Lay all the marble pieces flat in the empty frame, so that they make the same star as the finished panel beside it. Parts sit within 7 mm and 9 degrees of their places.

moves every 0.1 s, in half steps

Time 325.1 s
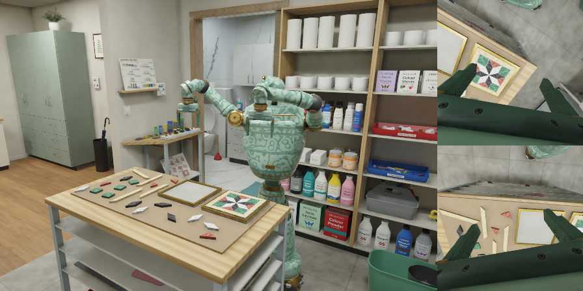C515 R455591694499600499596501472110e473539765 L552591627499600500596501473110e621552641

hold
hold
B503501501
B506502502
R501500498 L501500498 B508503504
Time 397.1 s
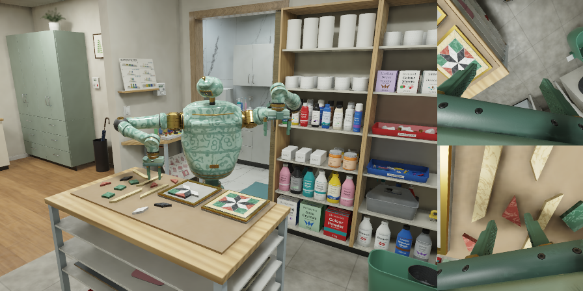C515 R409661653500600499400500503048e354591698 L574592632499600500599501514110e609561691

R500542500500502500500
R500538500
R500522500
hold
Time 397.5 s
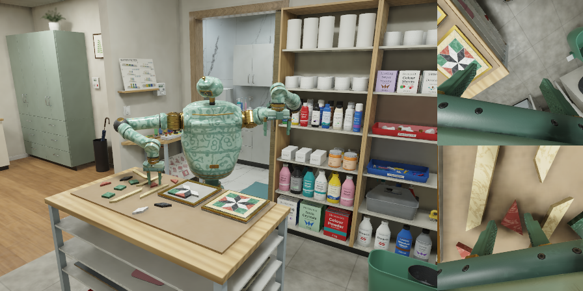C515 R409668653499600499400500504048e355592696 L574592632499600500599501514110e609561691

hold
R501500502
R501500502500500500477
hold
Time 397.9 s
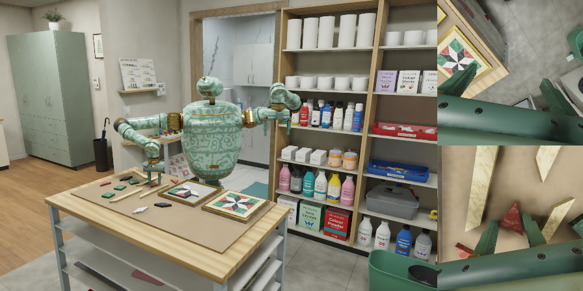C515 R409668653500600499400500504033e355592696 L574592632499600500599501514110e609561691

hold
hold
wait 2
R500474500499500498490
R502450499
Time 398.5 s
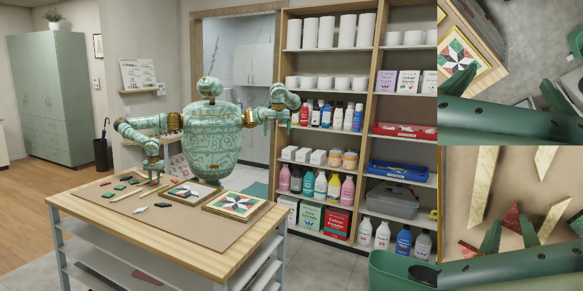C515 R409666653500600499400500504032e354591697 L574592632499600500599501514110e609561691

R519452493500508500500
R537464485502516501500
R561478472502524501500
R581488464500532500500e540476401
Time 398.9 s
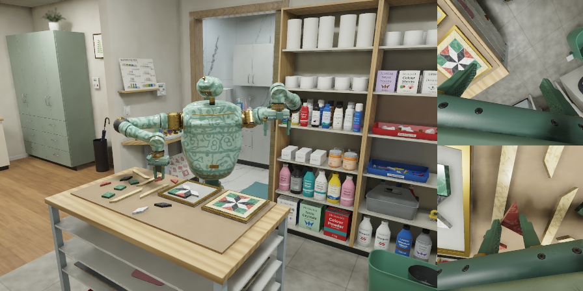C515 R419658648500600500402500519032e357590688 L574592632499600500599501514110e609561691

R595494460499538498500e556474392
R596496458500542500500
R591504463500538500500
R580508466498532499500
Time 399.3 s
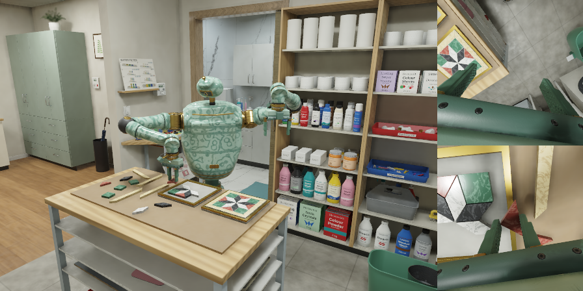C515 R440658640500600500411500546032e372585665 L574592632499600500599501514110e609561691

R561510474498526499500
R543512483499518498500
R521508492499510498500
hold
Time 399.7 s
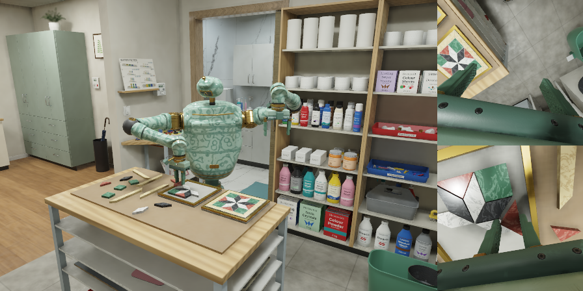C515 R448660636500600499417501556032e381585657 L574592632499600500599501514110e609561691

R500500500
hold
hold
R498506501
R498514501
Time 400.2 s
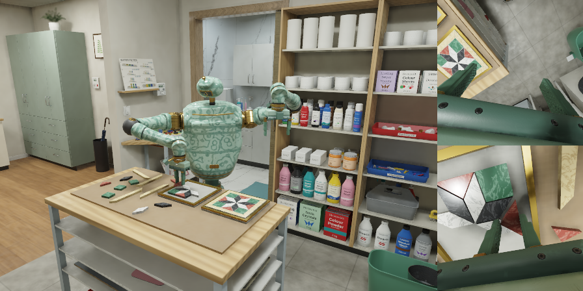C515 R448661636501600499417501556032e381586657 L574592632499600500599501514110e609561691

R499516502
R501516502
R502512499
R503508497
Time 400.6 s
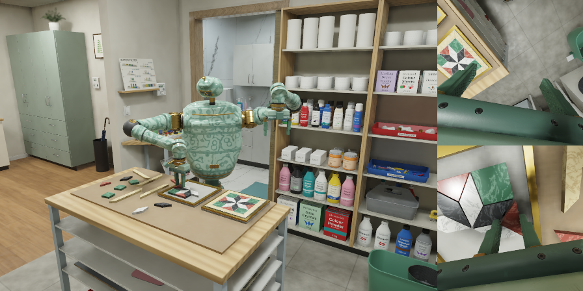C515 R448664636501600499417501556032e381588656 L574592632499600500599501514110e609561691

hold
R502500499500500500510
R501498502500500500508
hold
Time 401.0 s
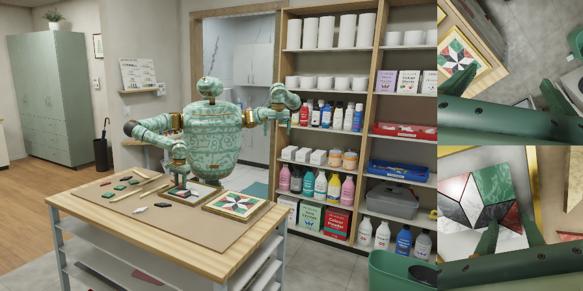C515 R448665636501600499417501556041e382588656 L574592632499600500599501514110e609561691

R500500500
R500500500
hold
hold
R500474500
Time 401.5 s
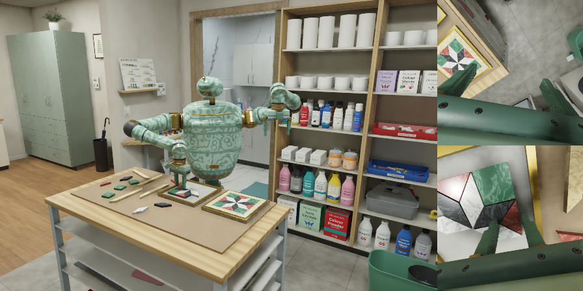C515 R448665636501600499417501556040e382588656 L574592632499600500599501514110e609561691

R496452501
R478462511500504500500
R456482519500508500522
R425494528500512500500
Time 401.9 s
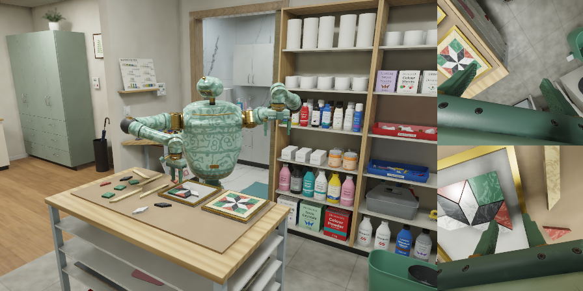C515 R441657638501600499420501559057e376584661 L574592632499600500599501514110e609561691

R402498535500514500500
R389500541500516500500
R382500545501518502500
R380500547501520502500
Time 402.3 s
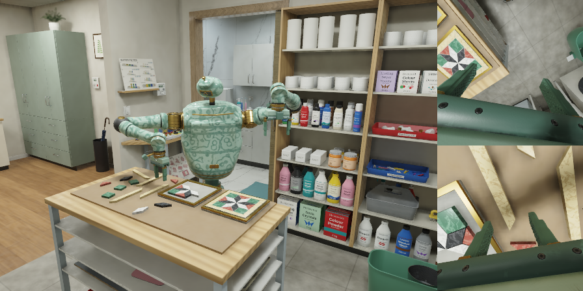C515 R416657647501600499428501569062e359588684 L574592632499600500599501514110e609561691

R378500548501520502500
R378500548501520502500e470530648
R381500549501520502500e486534639
R391504546502518501500e499528619
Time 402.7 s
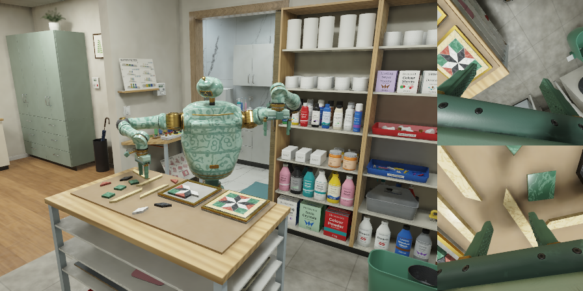C515 R393657656500600498438502578062e352594716 L574592632499600500599501514110e609561691

R403508540502514501500e507522596
R426514532501512502500
R450516521501508502500
R474510510501504502500
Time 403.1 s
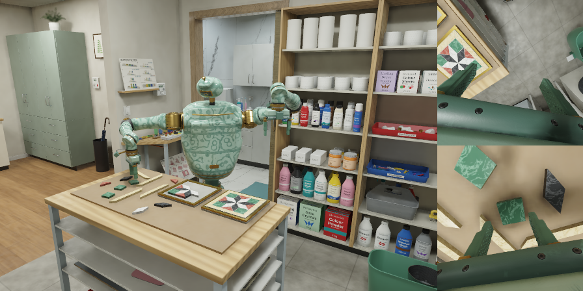C515 R376660664500600499445501584062e353598732 L574592632499600500599501514110e609561691

hold
hold
hold
R499520502
R499540502
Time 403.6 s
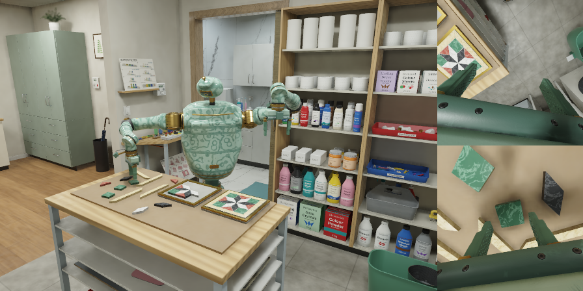C515 R375661664500600499446501584062e354598733 L574592632499600500599501514110e609561691

R500536500e501510496
R500522500
R500510500
hold
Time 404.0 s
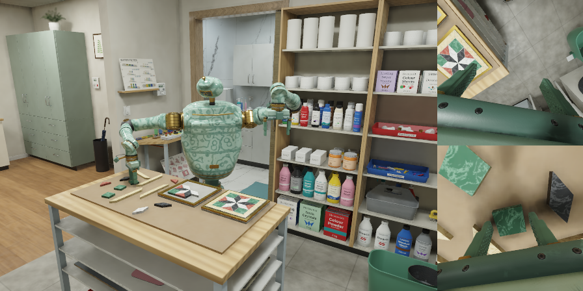C515 R375668664500600499446500584062e354599732 L574592632499600500599501514110e609561691

hold
R500498500500500500477
hold
R501500502
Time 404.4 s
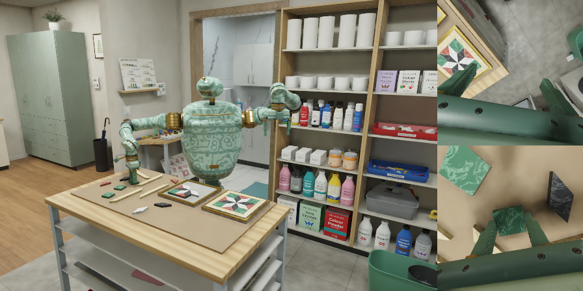C515 R375668664500600499446500584048e354599732 L574592632499600500599501514110e609561691

hold
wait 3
R500474500
R504450499
R520452490500496500500
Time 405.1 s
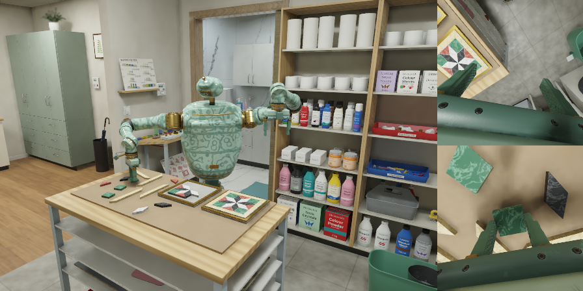C515 R376663664500600499446501584048e353598733 L574592632499600500599501514110e609561691

R539464478500494500500
R565478465500490500500e491488434
R586488458500486500500e493488410
R602494458500486500500
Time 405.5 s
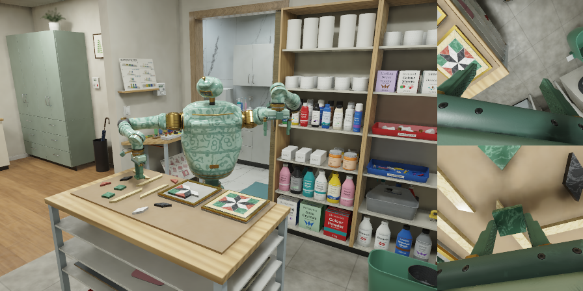C515 R386658658499600499441500580048e352595719 L574592632499600500599501514110e609561691

R611498459499484498500
R615500465499484498500
R616500470499484498500
R620498476499484498500
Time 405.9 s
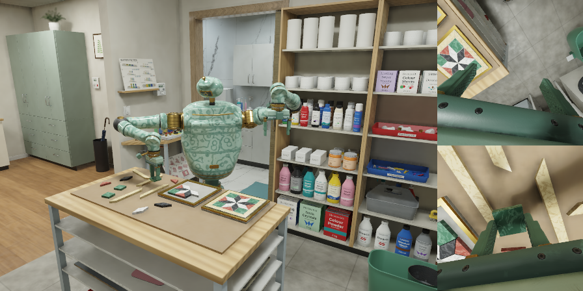C515 R414658649499600499430500572048e357589690 L574592632499600500599501514110e609561691

R622498481499484498500e562474376
R622498490499484498500e574470383
R620498497499484498500
R609502502499484498500
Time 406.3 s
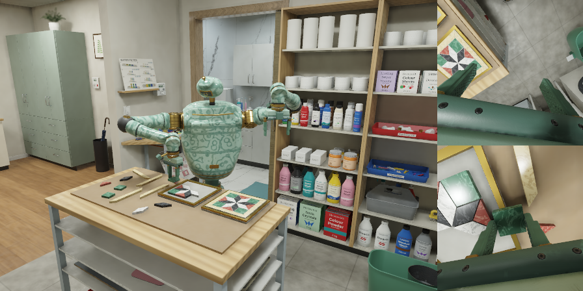C515 R441658646499600499422500563048e373583664 L574592632499600500599501514110e609561691

R595508506499486498500
R575510507499490498500
R550512506499494498500
R526508503
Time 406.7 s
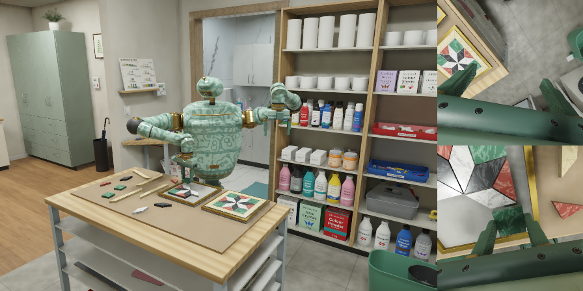C515 R457660648500600499417500556048e388583652 L574592632499600500599501514110e609561691

hold
hold
hold
R498504501
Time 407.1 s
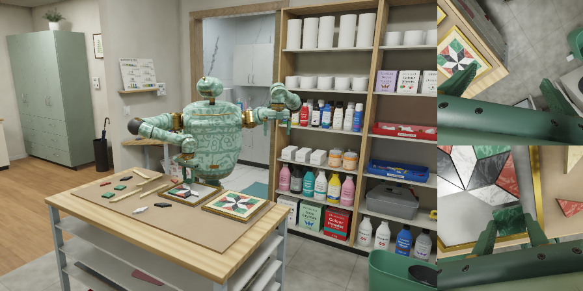C515 R459660648500600499417501556048e389584651 L574592632499600500599501514110e609561691

R498512501500498500500
R500514500
R500514500
R498516501
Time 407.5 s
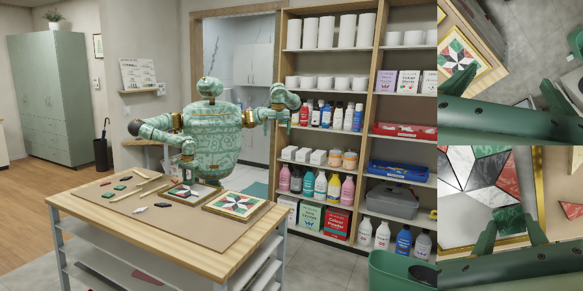C515 R458663648500600499417501555048e389586651 L574592632499600500599501514110e609561691

R498516499
R497508497
R498502499500500500510
R500500500500500500507
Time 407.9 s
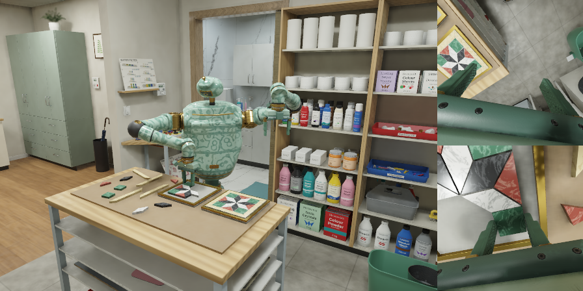C515 R458666647501600499417501555048e389588651 L574592632499600500599501514110e609561691

R501500502
hold
hold
hold
R500474500
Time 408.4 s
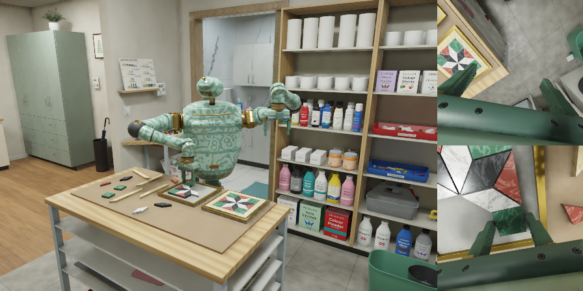C515 R458665647500600499417501555055e389588651 L574592632499600500599501514110e609561691

R496452499
R477458498500504500500
R453476497500508500493
R421490494500512500500
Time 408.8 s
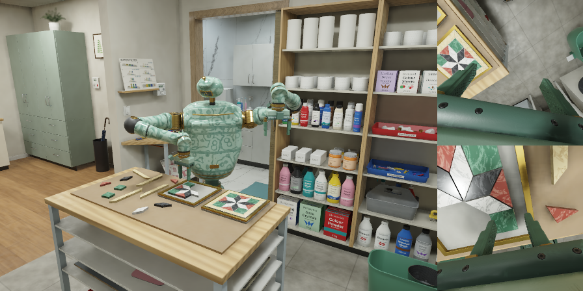C515 R451658646501600499419501559048e383583655 L574592632499600500599501514110e609561691

R397496497500514500500
R382500503500516500500
R374500510501518502500
R371500516501520502500
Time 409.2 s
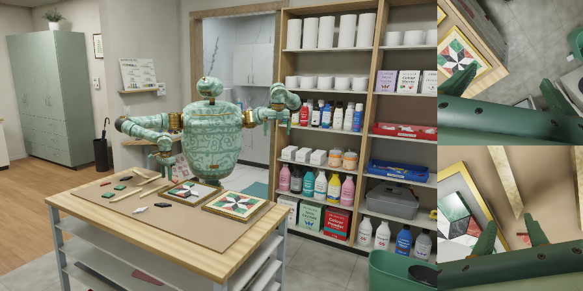C515 R428657647501600499426501567048e363586677 L574592632499600500599501514110e609561691

R374500524501520502500
R375500534501520502500
R377500542501520502500
R378500548501518502500e485536644
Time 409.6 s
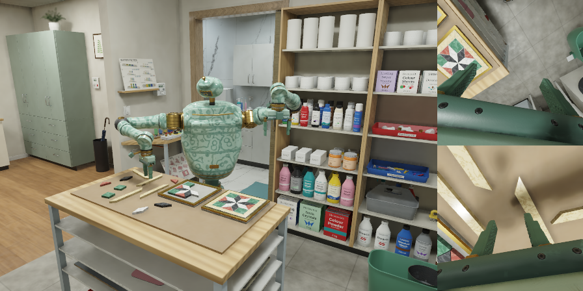C515 R400657653501600499437501578048e352592708 L574592632499600500599501514110e609561691

R381500555501518502500
R387500562501520502500
R390500567501520502500e524526618
R403504568501518502500e530524602
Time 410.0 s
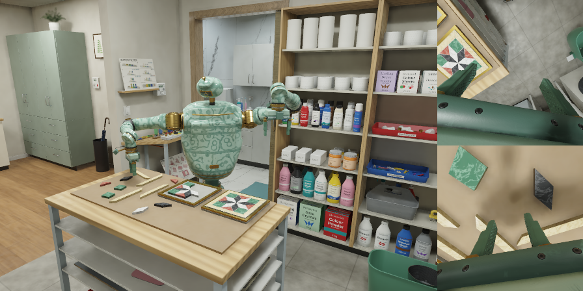C515 R372658669501600499451501587048e355599737 L574592632499600500599501514110e609561691

R416508564501516502500e531520585
R438512551501512502500e526512559
R459514537501508502500e519510538
R478510519e509506518
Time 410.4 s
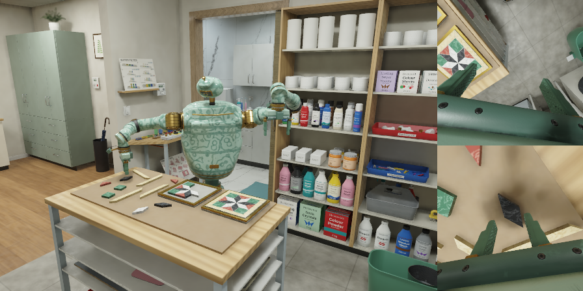C515 R360660679500600499458501591048e360603751 L574592632499600500599501514110e609561691

Re502504501
hold
hold
R500522500
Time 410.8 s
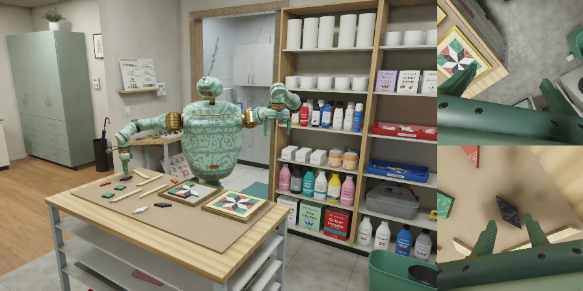C515 R360661679500600499458501591048e361603752 L574592632499600500599501514110e609561691

R500542500
R500536500
R500522500
Re502508499
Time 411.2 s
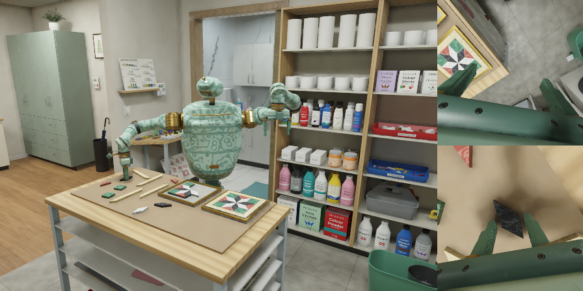C515 R360668679500600499458501591048e361606751 L574592632499600500599501514110e609561691

hold
R501500502
R501500502501502502477
hold
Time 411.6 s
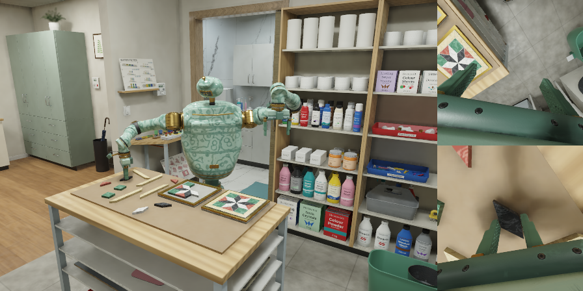C515 R360668679499600499458500591033e361606751 L574592632499600500599501514110e609561691

R500500500500500500500
hold
hold
hold
R500474500
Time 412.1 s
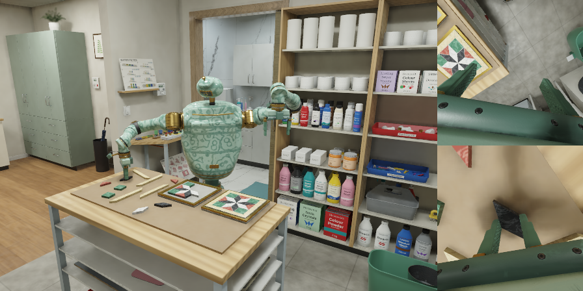C515 R360668679499600499458500591033e361606751 L574592632499600500599501514110e609561691

R503450497e495482497
R519452486501496498500
R536464473501494498500
R558478456500490500500
